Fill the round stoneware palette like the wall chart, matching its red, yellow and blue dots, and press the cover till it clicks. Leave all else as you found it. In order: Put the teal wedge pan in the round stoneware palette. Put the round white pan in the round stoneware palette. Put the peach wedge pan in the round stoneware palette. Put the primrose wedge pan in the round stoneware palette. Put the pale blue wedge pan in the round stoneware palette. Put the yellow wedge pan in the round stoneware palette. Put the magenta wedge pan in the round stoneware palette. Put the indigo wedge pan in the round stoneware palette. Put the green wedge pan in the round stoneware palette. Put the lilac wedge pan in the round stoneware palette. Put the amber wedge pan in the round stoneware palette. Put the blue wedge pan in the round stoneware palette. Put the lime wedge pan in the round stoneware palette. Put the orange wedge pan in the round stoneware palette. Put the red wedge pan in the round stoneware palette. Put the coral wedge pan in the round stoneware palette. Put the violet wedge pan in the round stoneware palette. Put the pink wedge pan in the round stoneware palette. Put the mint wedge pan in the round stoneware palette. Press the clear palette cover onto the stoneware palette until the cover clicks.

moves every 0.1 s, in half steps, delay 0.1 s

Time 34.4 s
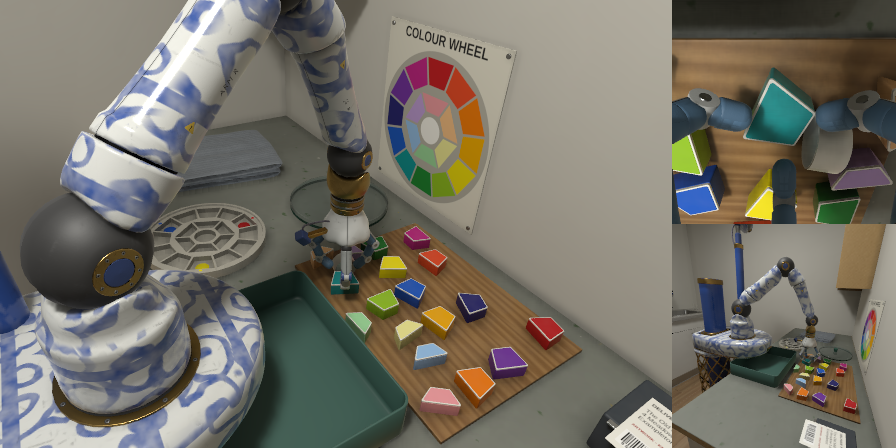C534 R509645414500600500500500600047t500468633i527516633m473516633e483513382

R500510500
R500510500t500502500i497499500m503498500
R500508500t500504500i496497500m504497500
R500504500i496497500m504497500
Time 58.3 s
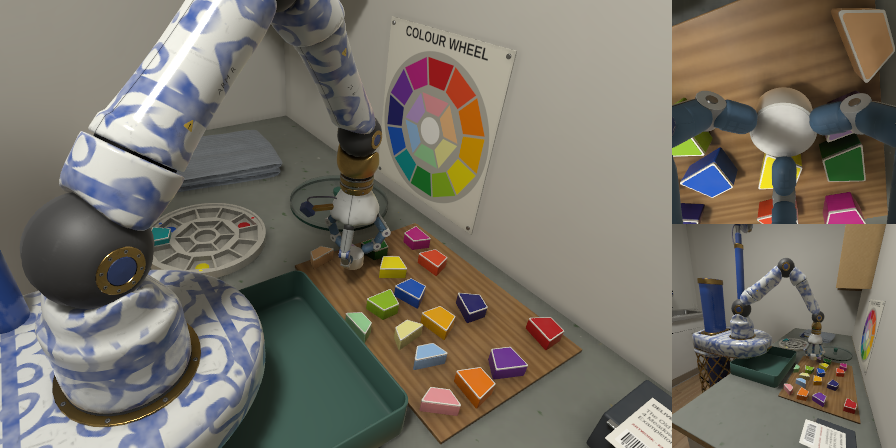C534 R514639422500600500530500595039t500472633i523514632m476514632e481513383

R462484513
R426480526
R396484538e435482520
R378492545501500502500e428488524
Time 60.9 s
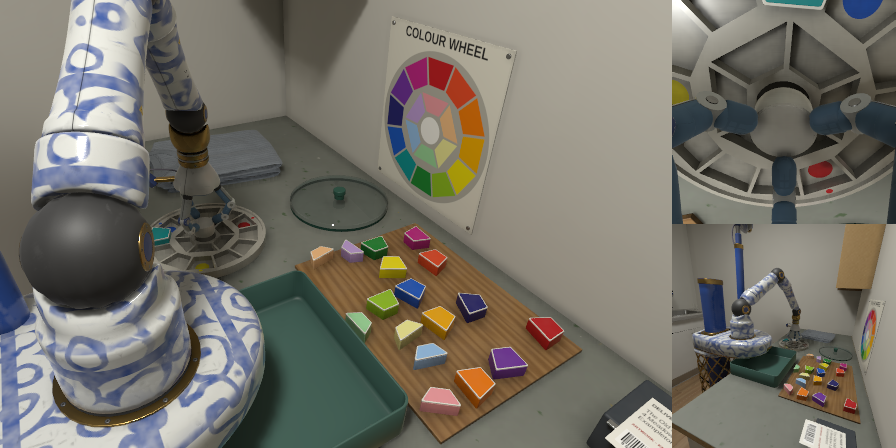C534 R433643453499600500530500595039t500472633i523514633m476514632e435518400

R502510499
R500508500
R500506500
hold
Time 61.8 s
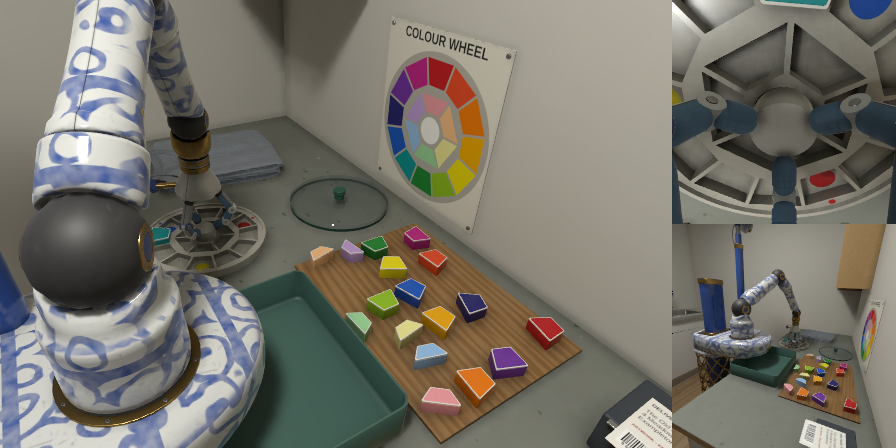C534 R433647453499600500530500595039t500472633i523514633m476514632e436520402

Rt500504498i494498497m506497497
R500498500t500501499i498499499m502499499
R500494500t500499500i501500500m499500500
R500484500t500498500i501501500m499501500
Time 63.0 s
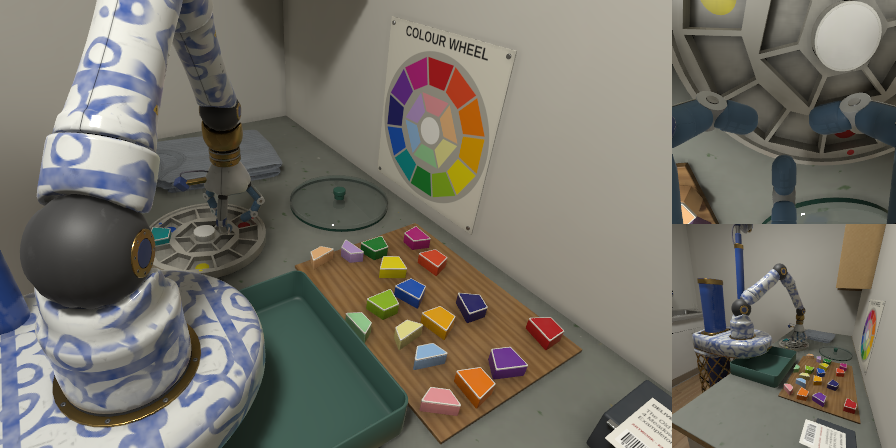C534 R453639447499600501505499600038t500472632i524513633m477514632e450513396

R624498467499456498500
R623498465499456498500
R619500466499458498500
R604510471500464500500
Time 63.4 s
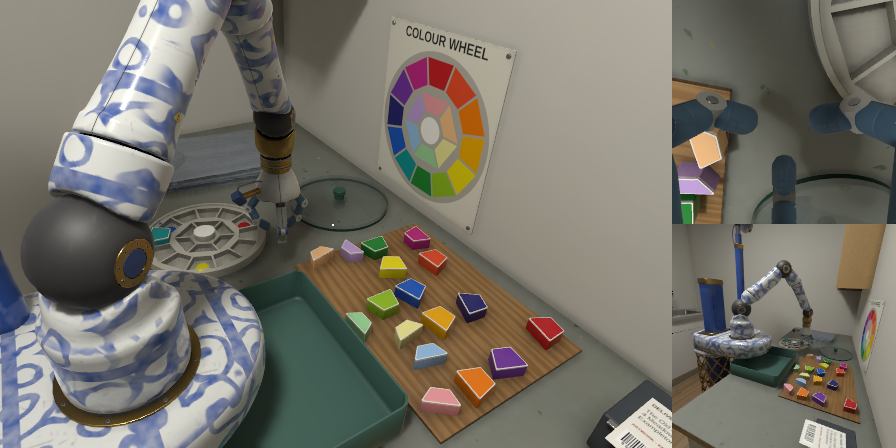C534 R479639439500600500474500597038t500472632i524513633m477514632e467512390

R583522477500470500500
R556524485499480498500
R533518492499488498500
R513508496
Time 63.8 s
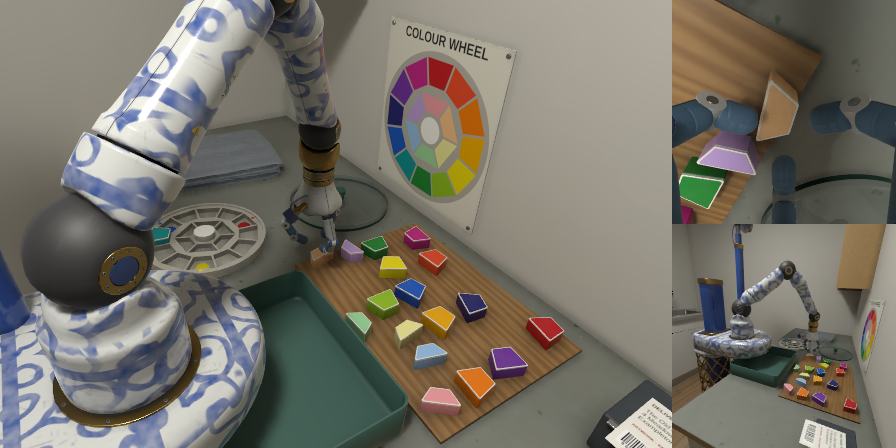C534 R497642434499600500453500588038t500472632i524513633m477514632e479515387

R506502498
hold
hold
R491508505500474500500
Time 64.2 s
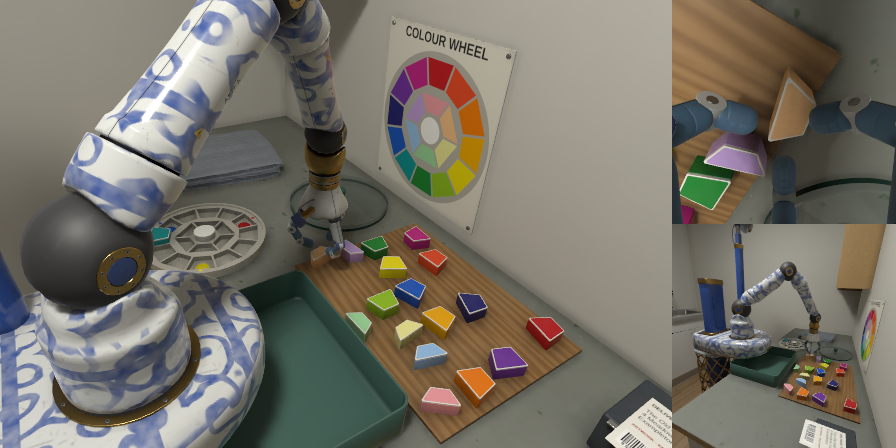C534 R499643434500600500451500587038t500472632i524513633m477514632e481516387

R486518508500450500500
R490516507500460500500
R495510504
R498508501
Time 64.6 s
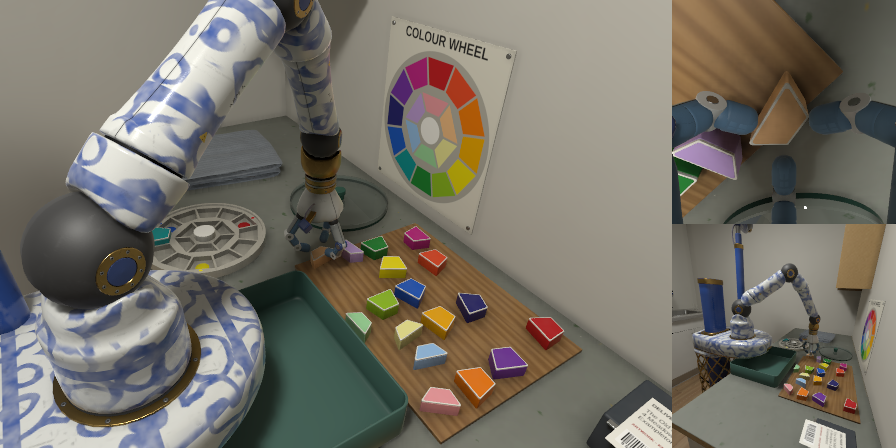C534 R497646435500600499432500573038t500472632i524513633m477514632e482519388

R500510500t500503500i497499500m502499500
R500510500t500505500i496498500m504498500
R500506500i496498500
Rt500504500i496498500m504498500
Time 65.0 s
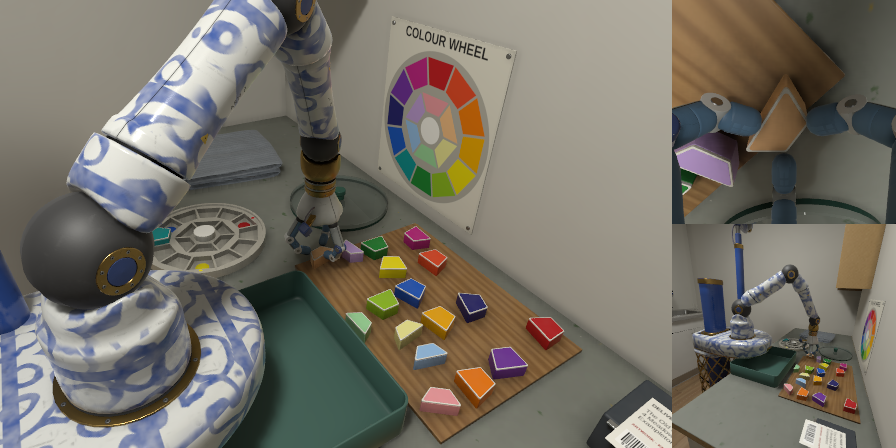C534 R497648435500600500432500573033t500476632i521512633m479512632e483520389

Rt500503500i498499500m504498500
Rt500499499i498499499m501499499
Rt500501498i495497497m504498497
Rm504497497
Rt500503499i495497498m505498498
R500496500
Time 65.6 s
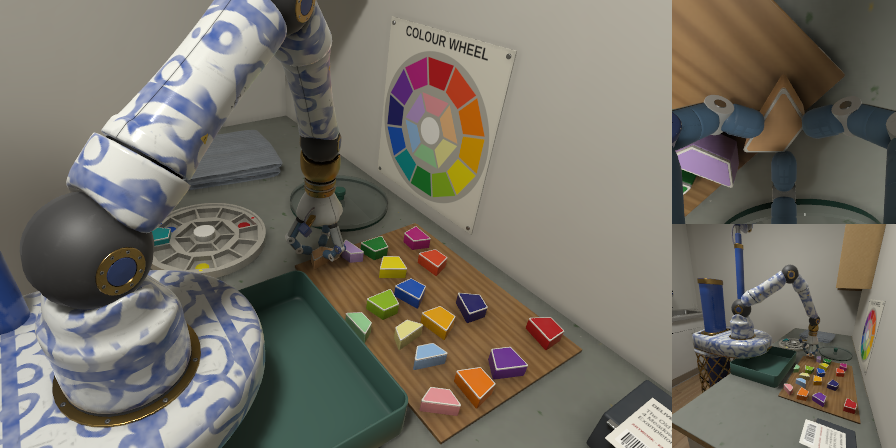C534 R497648435500600500432500573029t500477632i519511632m481511632e483520389

R500490500t500504499i495497498m505497498
R500478500m504497498
R500468500
R500462500
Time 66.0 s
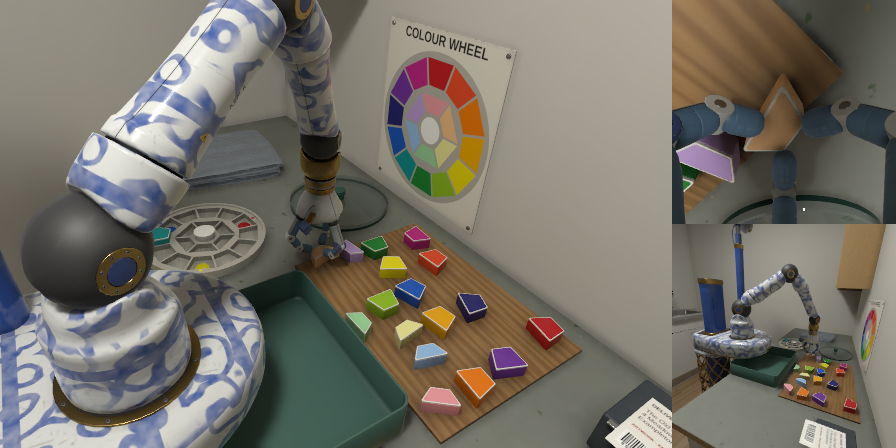C534 R497646435500600500432500573028t500477632i519511632m481511632e482519388

R499462498
R500474500
hold
hold
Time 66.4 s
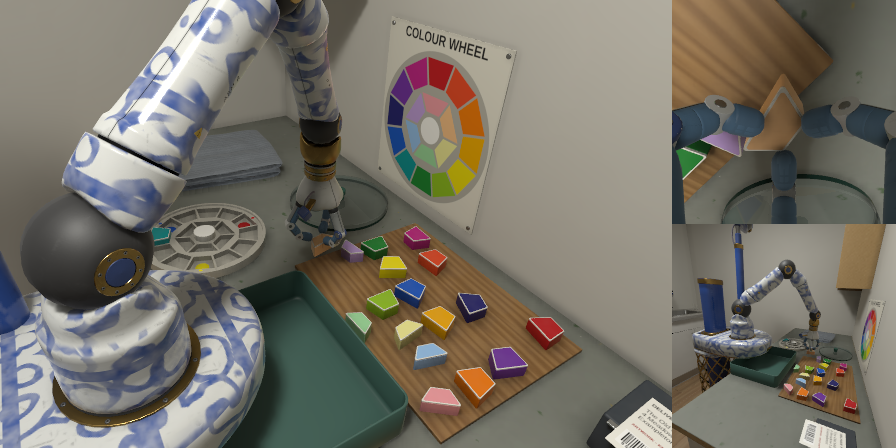C534 R497639435500600500432500573028t500477633i519511632m481511632e481514385

hold
R484492503500496500500
R463484509500490500500
R426482518500482500500e457482511
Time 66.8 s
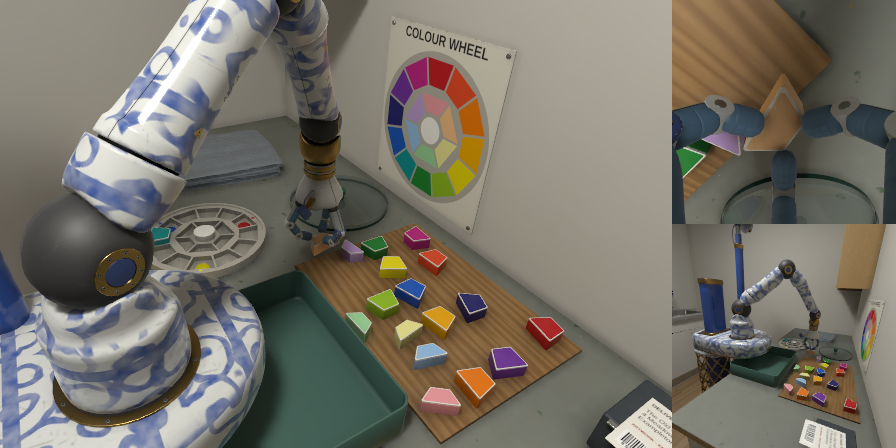C534 R496638435500600500431500572028t500477633i519511632m481511632e480514385

R393486526500476500500
R375494529500472500500
R375500529500472500500
R375504529500472500500
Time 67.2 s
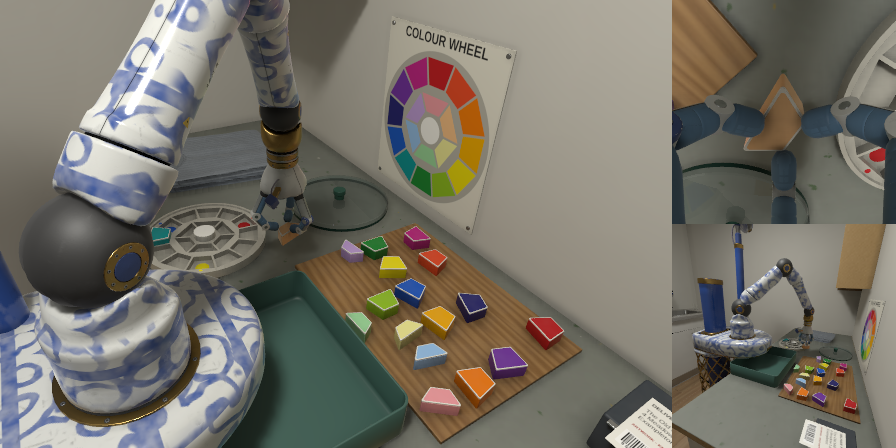C534 R476636440500600500420500560028t500477633i519511632m481511632e470511388

R377506529500472500500
R392514524500474500500
R414520520501480502500
R441520514501486502500
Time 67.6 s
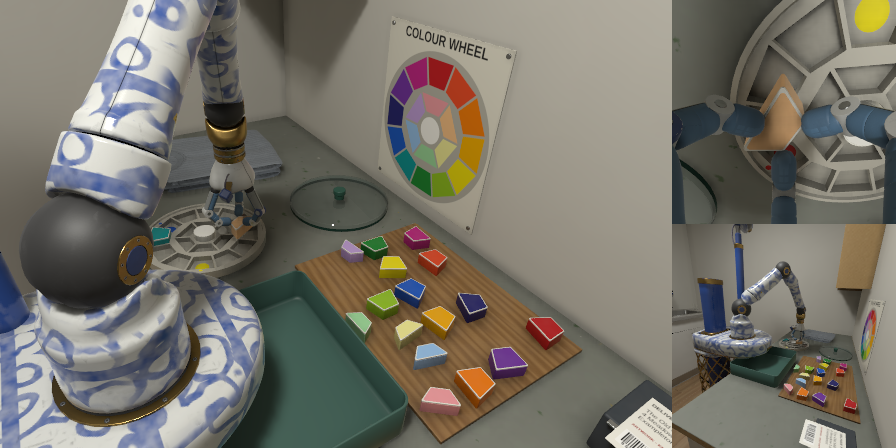C534 R451637447501600500410501543028t500477633i519511632m481511632e459513394

R465516509501492502500
R485508505
R496502501
R502498499502500499500
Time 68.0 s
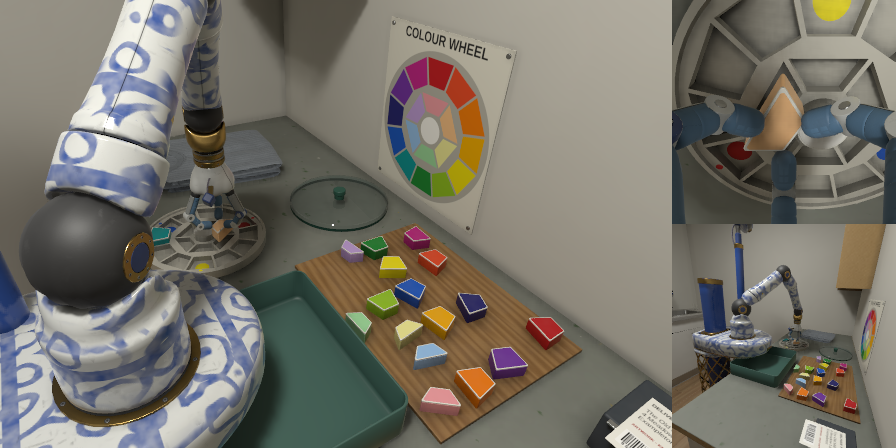C534 R442641449500600500407500537028t500477633i519511632m481511632e455516398

Ri496496498m504496498
hold
hold
hold
R499508498
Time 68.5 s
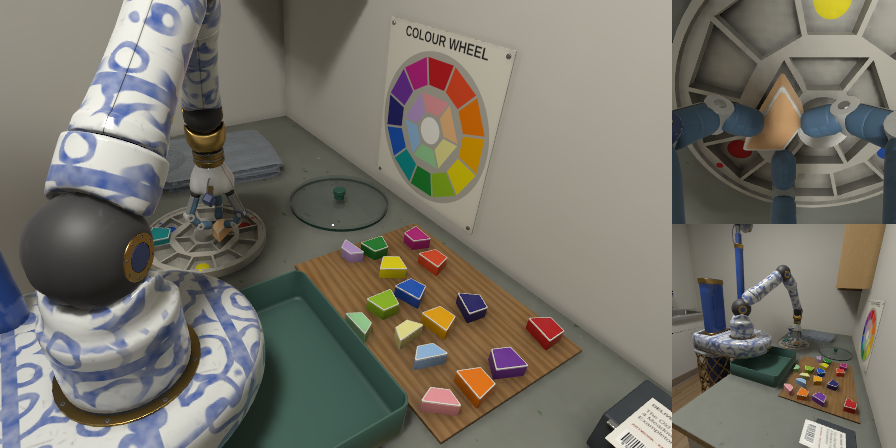C534 R443641449500600500407500537028t500477633i519510633m481511633e455516398

R499516498
R500518500
R500516500
R500514500
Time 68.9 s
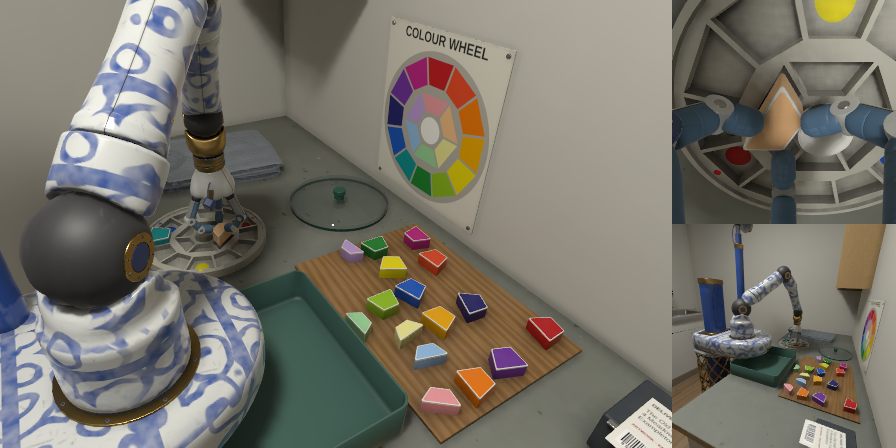C534 R443643449500600500407500537028t500477633i519510633m481511633e454517399

R500510500
R500506500
R500506500
hold
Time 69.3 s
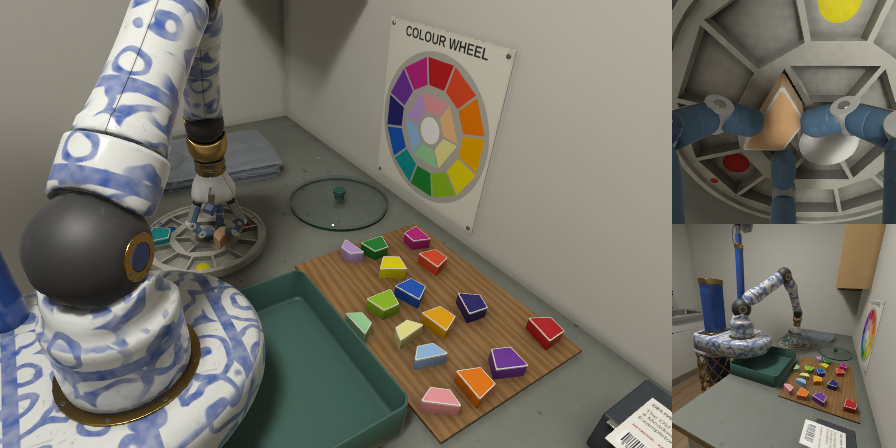C534 R443646449500600500407500537028t500477633i519510633m481511633e454519400

hold
hold
R500504500
R500506500
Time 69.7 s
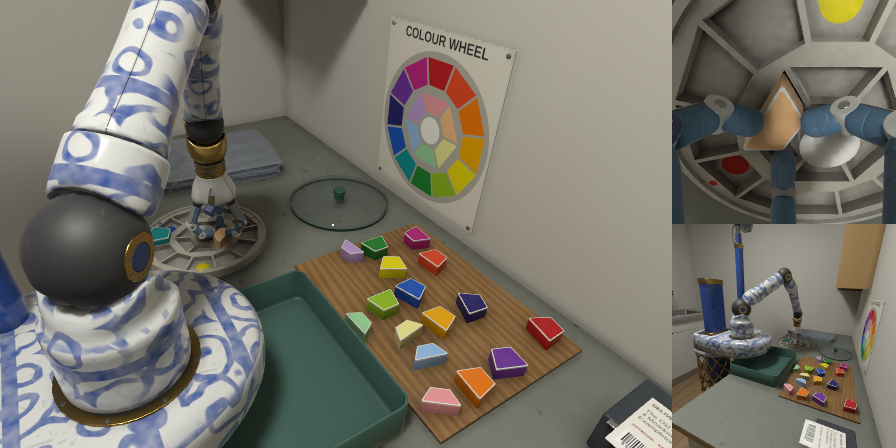C534 R443647449500600500407500537028t500477633i519510633m481511633e454519401

hold
Rt500503498i498498498m502497498
Rt500501499i499499499m501499499
R500496500t500499500i501500500m499500500
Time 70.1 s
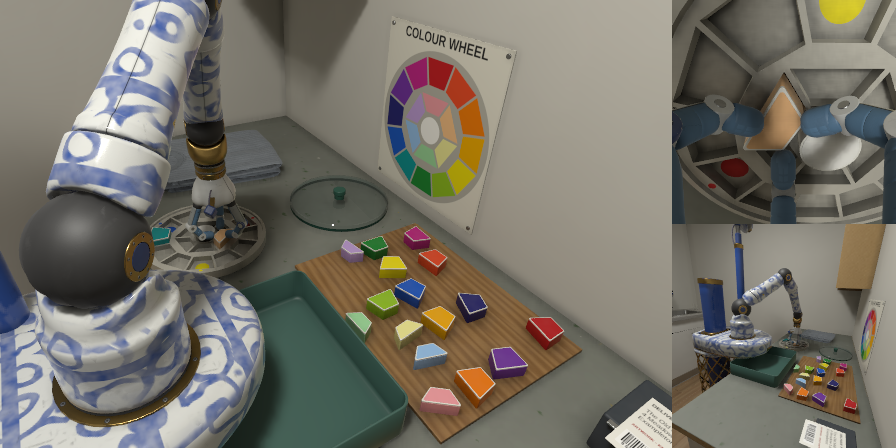C534 R443647449500600500407500537028t500477633i519510633m481510633e454520401

R499486498t500498500i501501500m499501500
R501476498t500497500i502501500m498502500
R514472490500502500500t500496500i505503500m496503500
R531472478500504500500i504503500
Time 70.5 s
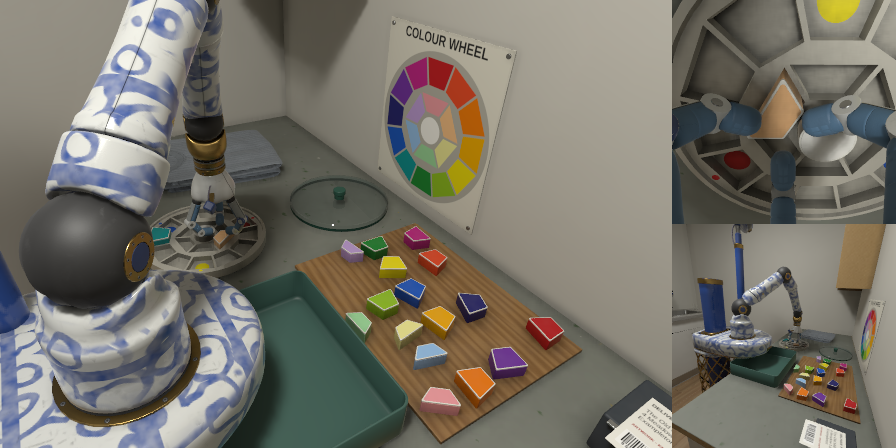C534 R443645449500600501407500537031t500475633i520510633m480511633e454518400

R564468456500510500500
R590466437498514501500
R605470426498518501500
R610478423498518501500
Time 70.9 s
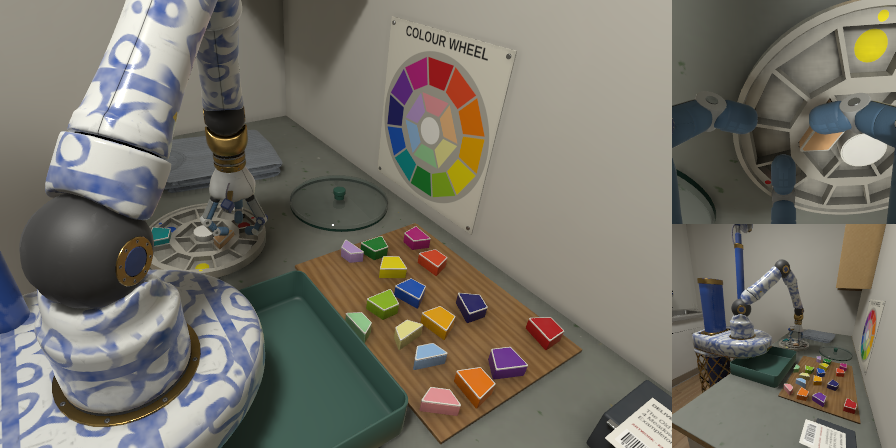C534 R455638440500600501410500543039t500472633i524513633m476513633e461510391

R610482423500518500500
R610484423500518500500
R610484423498518501500
R608486423498518499500
